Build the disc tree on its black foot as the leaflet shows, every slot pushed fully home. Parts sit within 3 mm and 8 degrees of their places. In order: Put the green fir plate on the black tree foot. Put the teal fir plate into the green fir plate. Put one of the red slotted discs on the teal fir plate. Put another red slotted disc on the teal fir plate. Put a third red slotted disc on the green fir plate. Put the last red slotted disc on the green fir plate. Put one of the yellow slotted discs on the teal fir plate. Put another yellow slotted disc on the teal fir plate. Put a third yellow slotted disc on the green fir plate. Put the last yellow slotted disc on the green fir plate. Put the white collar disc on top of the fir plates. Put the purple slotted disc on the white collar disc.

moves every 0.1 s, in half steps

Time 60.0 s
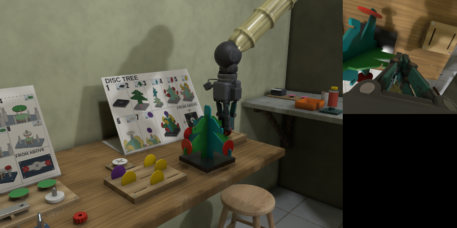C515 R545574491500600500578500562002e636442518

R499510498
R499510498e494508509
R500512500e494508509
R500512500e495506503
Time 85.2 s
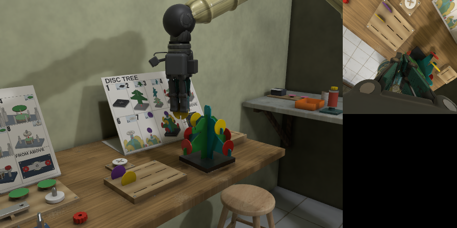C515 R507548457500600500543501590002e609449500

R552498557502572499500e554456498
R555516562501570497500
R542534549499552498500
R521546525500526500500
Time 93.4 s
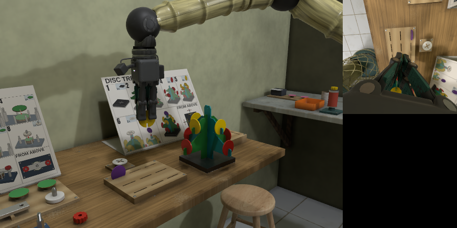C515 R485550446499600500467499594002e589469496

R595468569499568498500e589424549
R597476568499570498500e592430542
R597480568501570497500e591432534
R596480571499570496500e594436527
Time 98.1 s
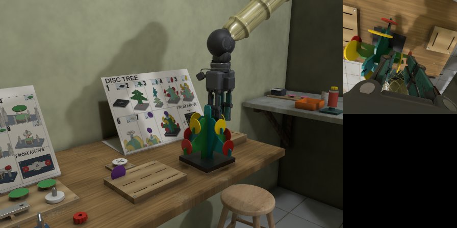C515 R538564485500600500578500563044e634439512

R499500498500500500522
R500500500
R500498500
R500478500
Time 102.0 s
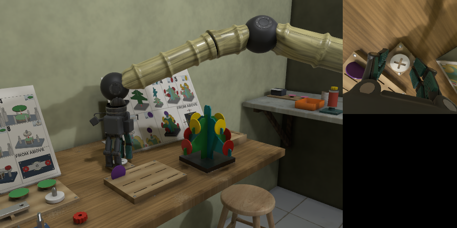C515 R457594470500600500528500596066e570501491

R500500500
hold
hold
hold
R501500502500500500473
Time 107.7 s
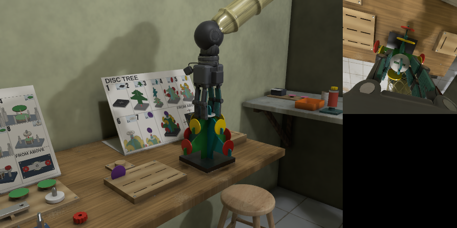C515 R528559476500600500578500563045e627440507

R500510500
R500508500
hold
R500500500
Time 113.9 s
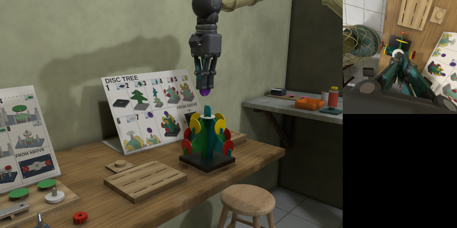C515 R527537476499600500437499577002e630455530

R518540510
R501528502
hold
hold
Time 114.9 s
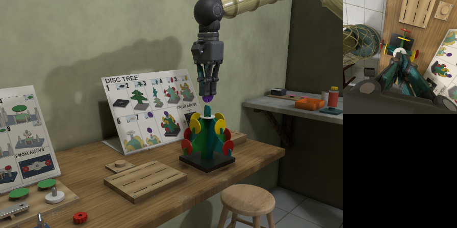C515 R528541476500600500437500578002e631457532

hold
R501504497
R501508497
R499510498
R500510500
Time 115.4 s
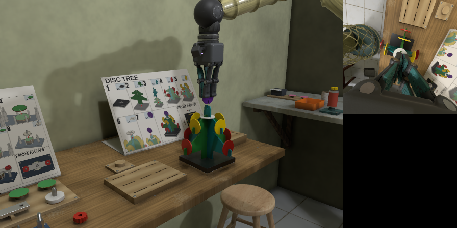C515 R527543476500600500437500578002e631457531

R500510500
R500512500
R500512500e496508505
R502510499e496508505
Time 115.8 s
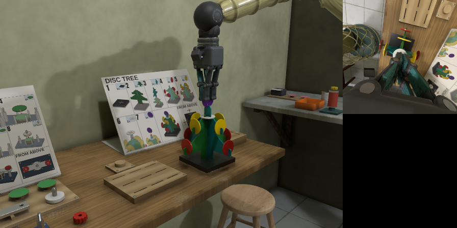C515 R528545476500600500437500578002e630458532

R502510499e497504502
R499510498e496504501
R499510498e496504501
R500510500e496504501
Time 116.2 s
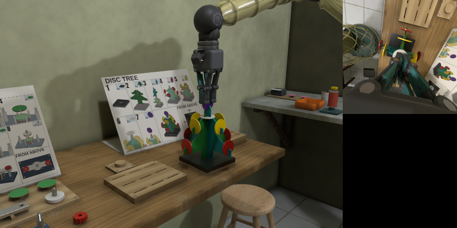C515 R528548476500600500437500578002e629459532

R500510500e497504502
R500510500
hold
R500500500
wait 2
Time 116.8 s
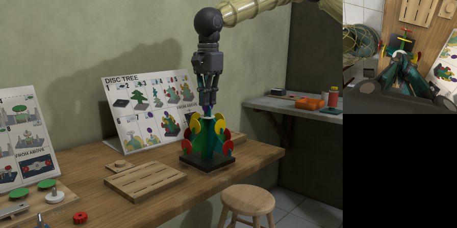C515 R528549476500600500437500578002e629459533

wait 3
R500500500500500500540
R500500500500500500540
R500500500500500500540
R500500500500500500540
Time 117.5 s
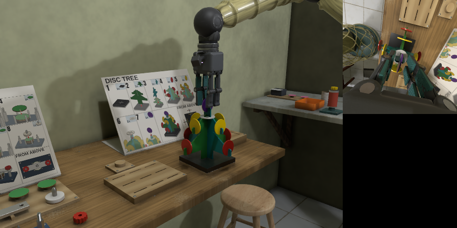C515 R528549476500600500437500578044e629459533

R500500500500500500540
R500500500500500500531
hold
hold
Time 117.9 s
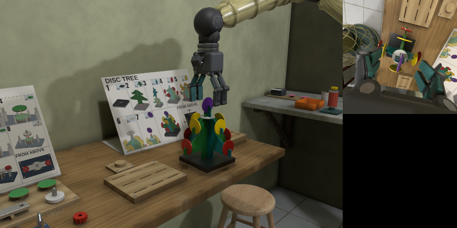C515 R528549476500600499437500578090e629459533

R501494497
R501472497
R500448500
R500432500e517478489
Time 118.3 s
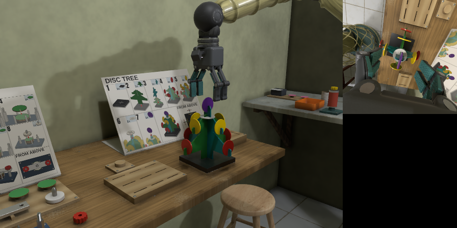C515 R528544476500600499437500578090e631457532

R500426500e515480490
R499426498e515480490
R499426498e513478487
R502440499e511482488
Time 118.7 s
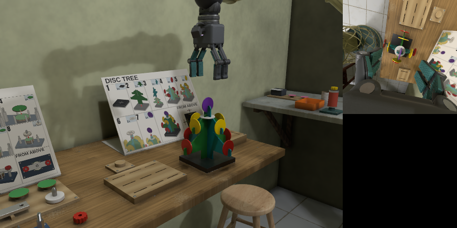C515 R528528476500600499437500578090e634452530

R500456500e508488490
R498476501e501494494
R499492498e499498498
Re497500499
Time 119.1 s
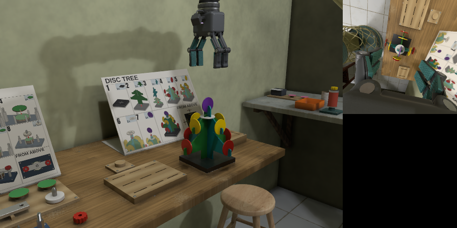C515 R528521476500600499437500578090e636451528

hold
hold
hold
R500500500
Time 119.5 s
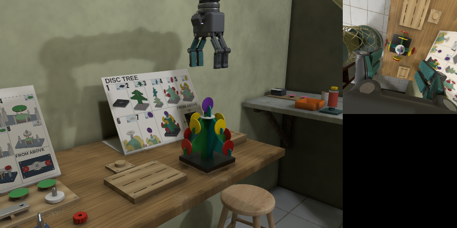C515 R528522476500600500437500578090e635451528

hold
hold
hold
hold
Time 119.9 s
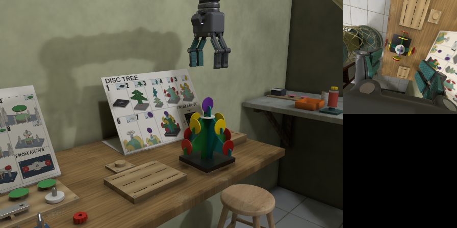C515 R528522476500600499437500578090e635451528

done
